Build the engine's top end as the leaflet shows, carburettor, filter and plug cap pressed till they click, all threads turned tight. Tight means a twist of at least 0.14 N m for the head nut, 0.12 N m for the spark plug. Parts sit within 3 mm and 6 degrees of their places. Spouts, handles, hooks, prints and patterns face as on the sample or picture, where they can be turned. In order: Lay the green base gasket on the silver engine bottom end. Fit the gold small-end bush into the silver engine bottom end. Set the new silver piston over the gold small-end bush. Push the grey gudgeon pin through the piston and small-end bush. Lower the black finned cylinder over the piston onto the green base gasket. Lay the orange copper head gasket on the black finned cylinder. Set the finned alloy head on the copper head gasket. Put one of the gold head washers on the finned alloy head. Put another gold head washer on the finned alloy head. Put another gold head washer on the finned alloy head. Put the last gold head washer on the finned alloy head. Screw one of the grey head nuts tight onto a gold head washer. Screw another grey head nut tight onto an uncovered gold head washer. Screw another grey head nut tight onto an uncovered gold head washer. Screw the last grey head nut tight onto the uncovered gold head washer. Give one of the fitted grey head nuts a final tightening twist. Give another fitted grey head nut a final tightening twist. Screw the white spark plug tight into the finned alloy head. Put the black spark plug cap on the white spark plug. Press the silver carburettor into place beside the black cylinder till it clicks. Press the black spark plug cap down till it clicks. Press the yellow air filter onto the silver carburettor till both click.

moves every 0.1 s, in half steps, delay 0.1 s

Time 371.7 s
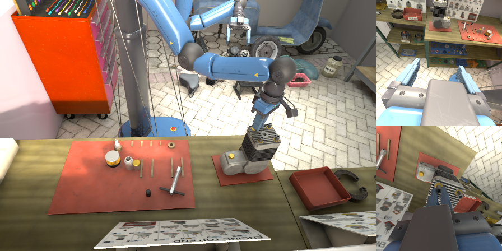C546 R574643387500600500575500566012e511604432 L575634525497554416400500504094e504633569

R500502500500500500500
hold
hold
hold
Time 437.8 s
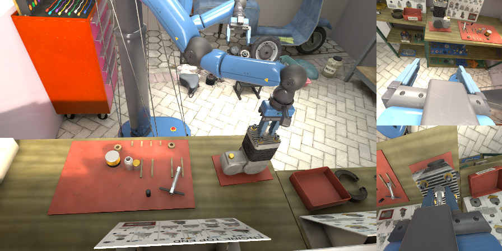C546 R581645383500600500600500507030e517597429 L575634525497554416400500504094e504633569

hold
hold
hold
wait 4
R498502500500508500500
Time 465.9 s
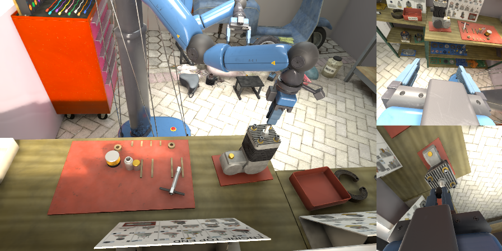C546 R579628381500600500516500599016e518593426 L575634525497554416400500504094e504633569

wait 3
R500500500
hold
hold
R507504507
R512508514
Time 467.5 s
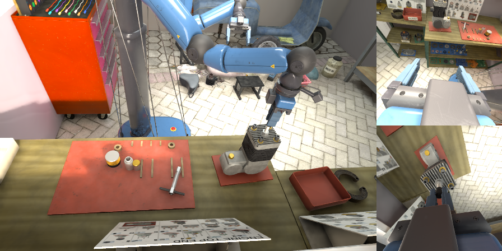C546 R581632383500600500516500599016e519594428 L575633525497554416400500504094e504633569

hold
R500510500
R500514500
R500520500
R500526500
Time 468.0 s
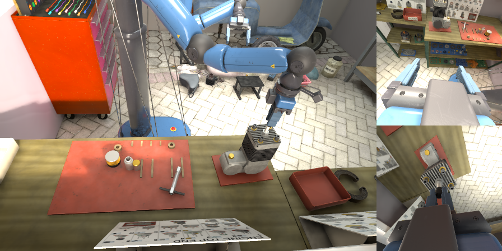C546 R581632383500600500516500599016e519594428 L575633525497554416400500504094e504633569

R500530500
R500536500502500502500
R500540500
R500544500
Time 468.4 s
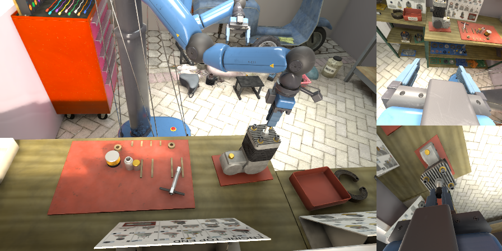C546 R581633383501600499516501599016e519594428 L575633526497554416400500504094e504632569

R498544500
R498542500
hold
hold
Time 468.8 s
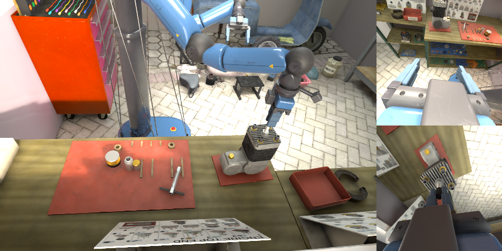C546 R581633383501600499516501599016e519594428 L575633526497554416400500504094e504633569

R498542500
R498546500
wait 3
R498538500
R498530500
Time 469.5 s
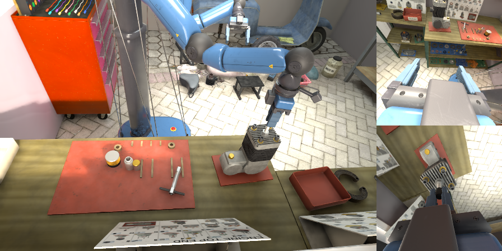C546 R581633383501600499516501599016e518594428 L575633526497554416400500504094e504633569

R498524500
R498520500504500503513
R498518500502500502500
hold
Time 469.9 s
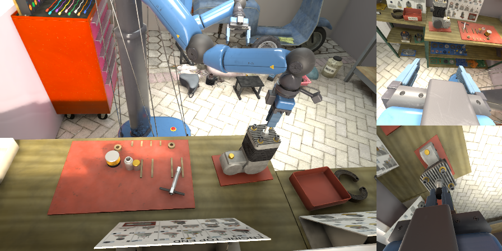C546 R581633383501600500516500599016e518594428 L575633526497554416400500504094e504633569

hold
hold
hold
hold
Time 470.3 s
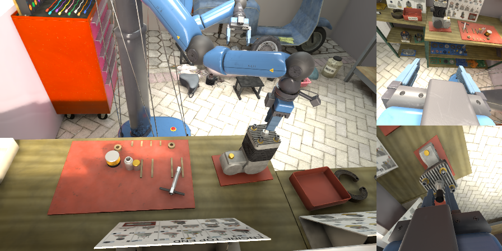C546 R581636383499600500516500599029e518595428 L576634525497554416400500504094e504633569

hold
hold
R500484500
R502466500
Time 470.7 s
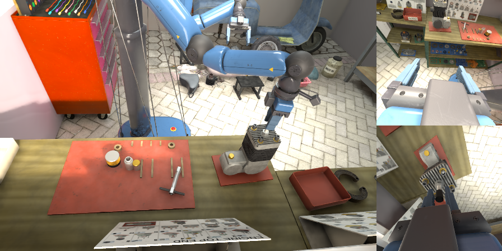C546 R581635383500600500516500599029e518595428 L575633525497554416400500504094e504633569

R502450498495500493500
R497446495490498488512
R468464485486492484500
R436490470484486484500
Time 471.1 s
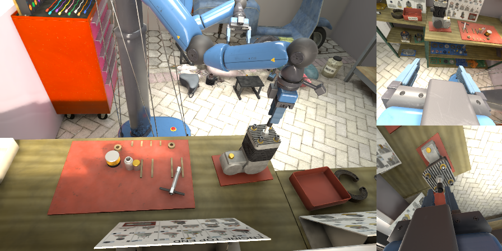C546 R581626382504600496515503599029e518595428 L575634525497554416400500504094e504633569

R416514464487484490500
R408528462490482499500
R406534468492480503500
R405536472492480503500
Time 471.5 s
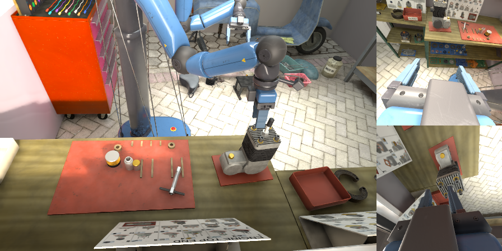C546 R565627375514598487504512599041e505608429 L575633525497554416400500504094e504633569

R406536476493480505500
R404536480495480507500
R403536484497478508500
R403538486499478510500
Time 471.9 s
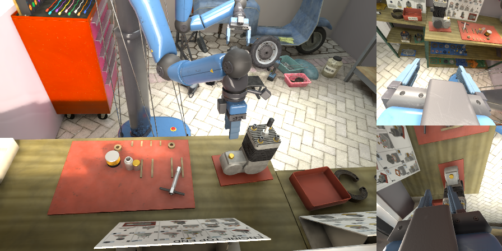C546 R543635369513598484487517598041e491617432 L575633525497554416400500504094e504633569

R402540490499478510500
R402540492499478510500
R404540496503478510500
R403540500504476511500
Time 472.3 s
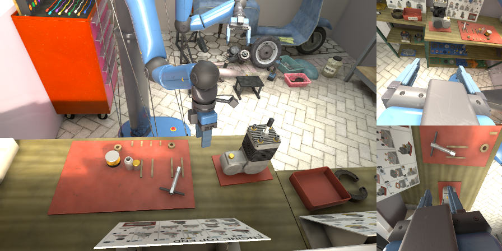C546 R521644367509598485469517594041e479623436 L575633525497554416400500504094e504633569

R403542502506476511500
R404542504506476511500
R406544509507474509500
R405546512509472507500
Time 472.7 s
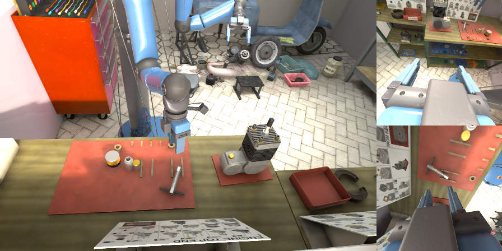C546 R500653367504599490451510587041e470626441 L575633525497554416400500504094e504633569

R407546515511472508500
R409544517509474505500
R413544518506474503500
R418544518504472503500
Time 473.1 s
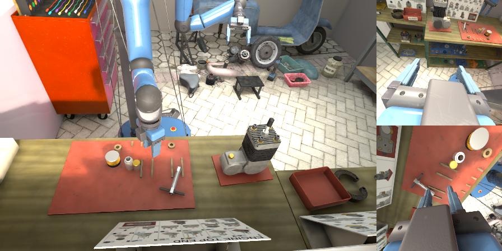C546 R479663370501600498434502575041e463629446 L575633525497554416400500504094e504633569

R427540518502476502500
R437536515500480502500
R452530511500482502500
R464524511500486502500
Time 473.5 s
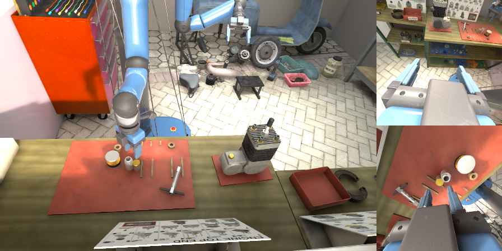C546 R462673374500600500421500561041e459631452 L575633525497554416400500504094e504633569

R479520507
R492518503500498500500
R500510500
hold
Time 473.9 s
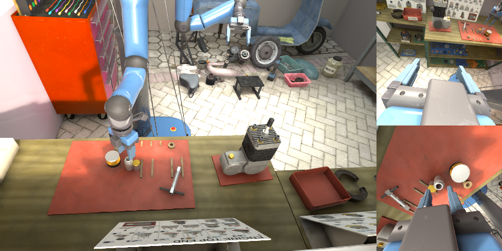C546 R457678375500600500417500556041e458631454 L575634525497554416400500504094e504633569

hold
hold
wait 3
R500514500
R500528500
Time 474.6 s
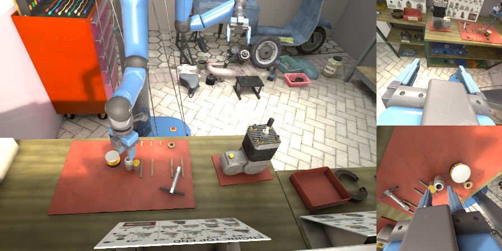C546 R457678375500600500417500556041e458631454 L575634525497554416400500504094e504633569

R500530500
R500528500
R500524500
R500518500
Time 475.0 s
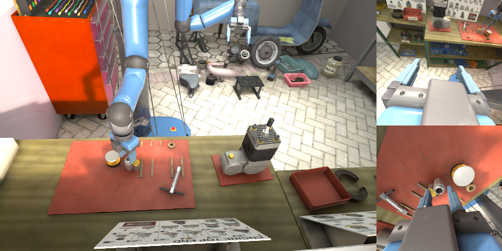C546 R457684375500600500417500556041e458631455 L575634525497554416400500504094e504633569

R500510500
hold
hold
hold
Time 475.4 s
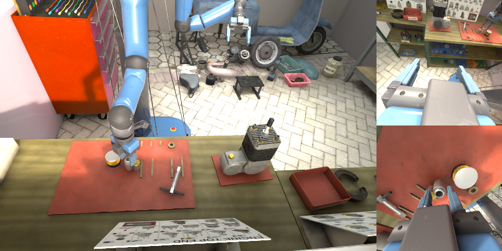C546 R457687375500600500417500556041e458631455 L575634525497554416400500504094e504633569

R500500500500502500460
hold
hold
R500498500
hold
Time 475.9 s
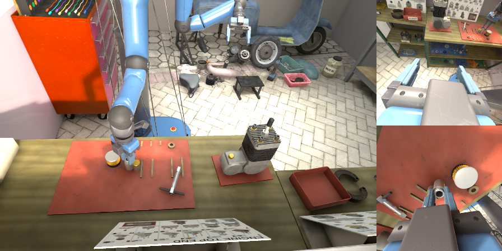C546 R457687375500600500418500557024e458631455 L575634525497554416400500504094e504633569

hold
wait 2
R500480500
R506462499500496500500
R533456493500478500500
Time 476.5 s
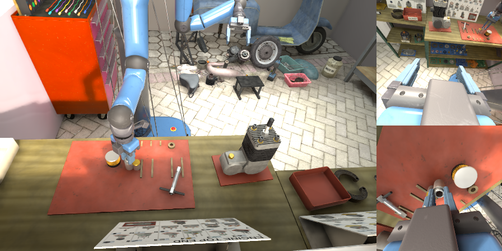C546 R457685375499600500418500557024e458631455 L575634525497554416400500504094e504633569

R565458487500458500500
R587464482500446500500
R599470484500442498500
R603474485500440498500
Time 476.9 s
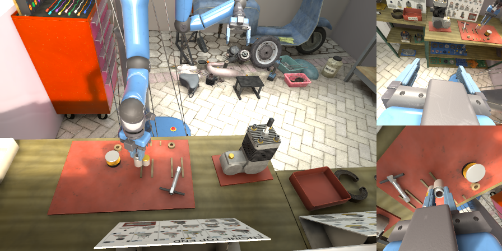C546 R470677373499600500405499531024e461630451 L575633525497554416400500504094e504633569

R603476487500440498500
R604476491500442498500
R604476495500444500500
R603476499500446500500
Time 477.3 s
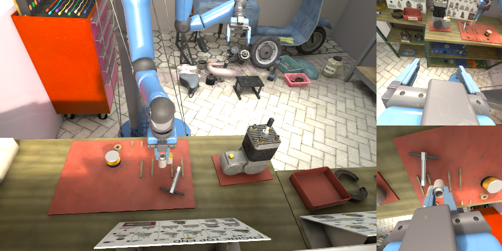C546 R493671370500600500401500486024e468628444 L575634525497554416400500504094e504633569

R605476501500448498500
R605478503498450498500
R604478507498450500500
R603478511500452500500
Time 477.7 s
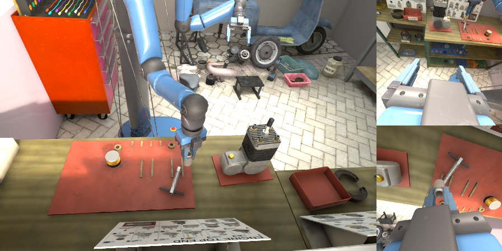C546 R517666370500600499415500447024e477624438 L575634525497554416400500504094e504633569

R603478515500454498500
R601480517500456498500
R596482518500458500500
R586484519500464500500
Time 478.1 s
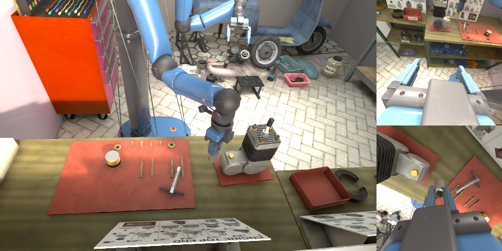C546 R540662373500600499440500420024e489619434 L575634525497554416400500504094e504633569

R574486519500470498500
R558486519500474498500
R544490517500480500500
R527500510500488500500
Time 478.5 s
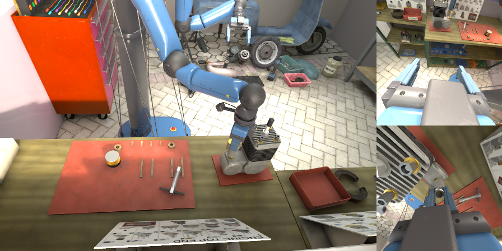C546 R557659377501600499461500408024e499613432 L575634525497554416400500504094e504633569

R514508504
hold
hold
hold
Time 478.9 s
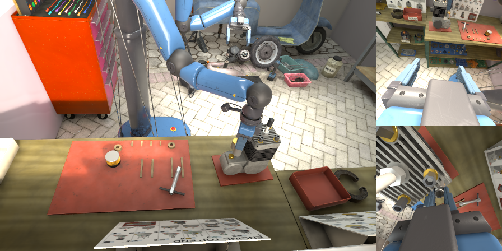C546 R561660379500600499466500406024e502611432 L575634525497554416400500504094e504633569

hold
hold
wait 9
R488504498
R476510497500502500500
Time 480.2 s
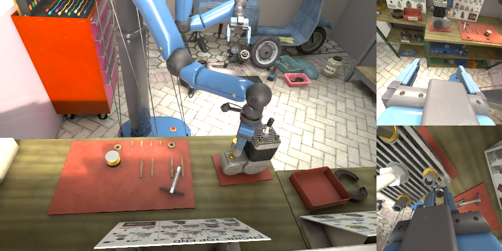C546 R561660379501600499466500406024e501611432 L575634525497554416400500504094e504633569

R480512499
R488510498502502500500
R494512499
R500512500
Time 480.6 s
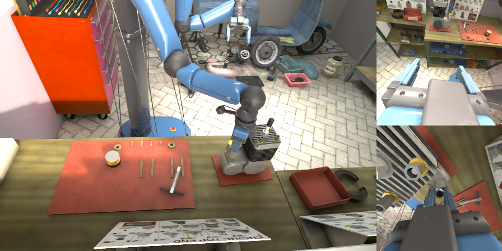C546 R557663378500600500465500406024e499613433 L575633525497554416400500504094e504633569

R502514502
R500514502
hold
hold
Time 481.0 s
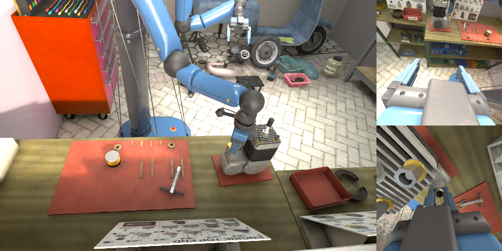C546 R557666378500600500465500406024e499613433 L575634525497554416400500504094e504633569

R500504500
hold
hold
R500510500
R500514500
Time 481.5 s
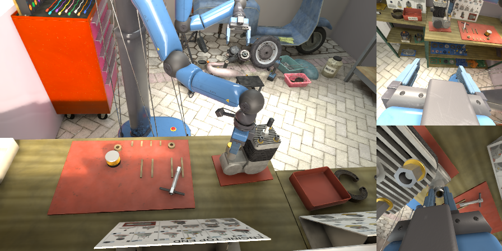C546 R557666378501600500465500406024e499613433 L575634525497554416400500504094e504633569

R498520500
R498526500
R500530500
R500536500
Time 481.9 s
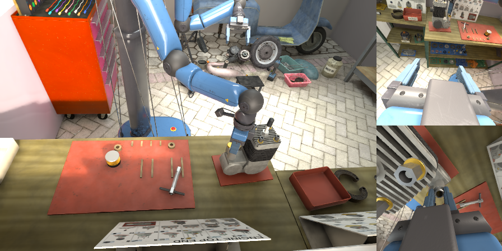C546 R557666378501600500465500406024e499613433 L575633526497554416400500504094e504632569

R498538500
R498542500
R498544500
R498544500502500502500
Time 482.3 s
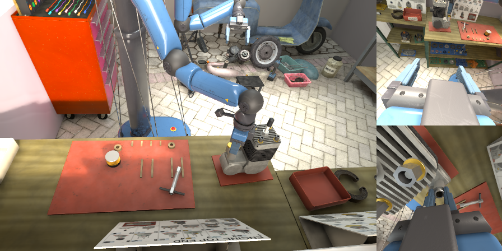C546 R557666378501600499465500406024e499613432 L575633526497554416400500504094e504632569

R500542500
hold
R500540500
R500534500
R500524500
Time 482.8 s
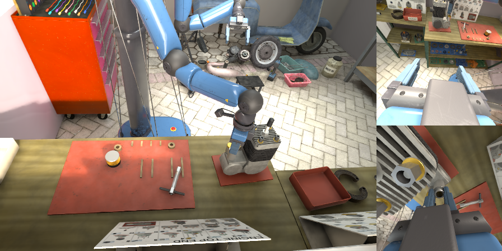C546 R557666378501600499465500406024e499613432 L575633526497554416400500504094e504633569

R500518500
R500512500502500502515
hold
hold
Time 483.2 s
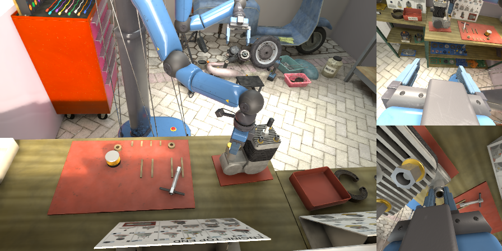C546 R557666378500600500465500406024e499614433 L575633525497554416400500504094e504633569

hold
R501510504
hold
hold
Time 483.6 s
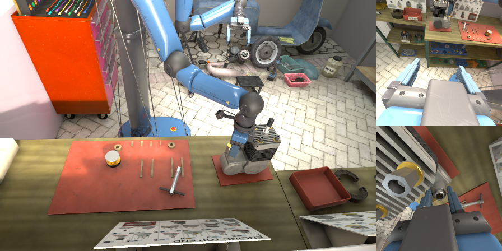C546 R557668378500600500465500406039e499614433 L575634525497554416400500504094e504633569

hold
hold
hold
hold
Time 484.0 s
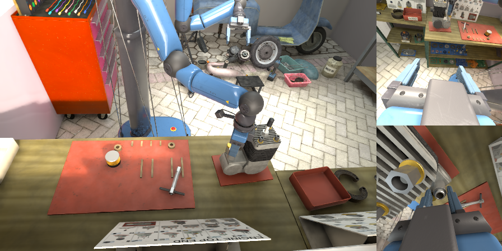C546 R557668378500600500465500406039e499614433 L575633525497554416400500504094e504633569

hold
R500500500
hold
hold
R500484500
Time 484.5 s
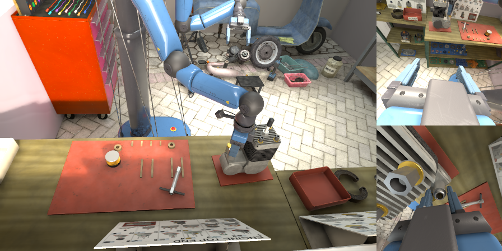C546 R557668378500600500465500406039e499613433 L575633525497554416400500504094e504633569

R500464500500500500461
R500448500
R500438500
R500426500497500495500
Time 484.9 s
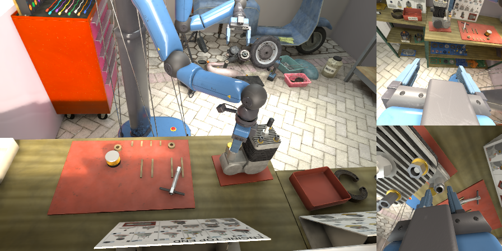C546 R557659378500600500465500406039e499613433 L575634525497554416400500504094e504633569

R502414498491500491500
R503408496486500486500
R505408497484500484500
R512414498483500481500
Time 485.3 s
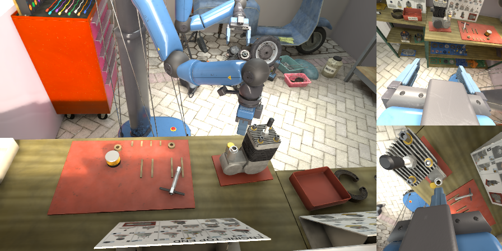C546 R558640378509599492464495407000e499613433 L575634525497554416400500504094e504633569

R526422500484500482500
R546450507495500493500
R565480513505500505500
R572496517511498510500
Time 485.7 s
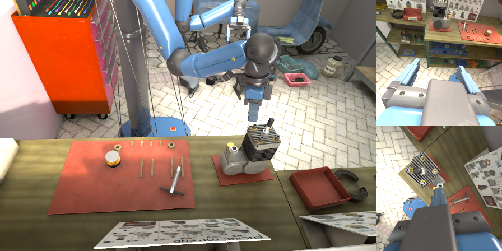C546 R565626379517597485464492407000e502611432 L575633525497554416400500504094e504633569

R568502516512500512500
R555502514514500514500
R541500512514500514500
R523504507512500514500
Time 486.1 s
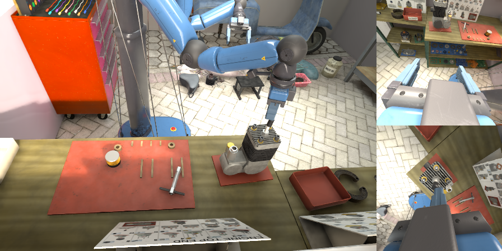C546 R579626382507600495465497406000e514600429 L576634525497554416400500504094e504633569

R509508505508500511500
R504506503
hold
hold
